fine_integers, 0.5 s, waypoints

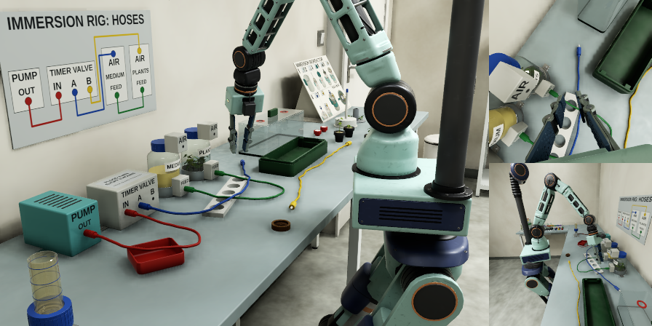R 432 -286 113, 17 -28 -94, -85 -52 0, 26. Base. Camera 111 1126 495, 20 -94 -29, -98 -21 -1
43222,-28648,11265,25661,-14397,4361,2643,0,0,0

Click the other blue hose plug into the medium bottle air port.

45196,-42401,8398,23038,-17316,4368,2642,18,-5,-2
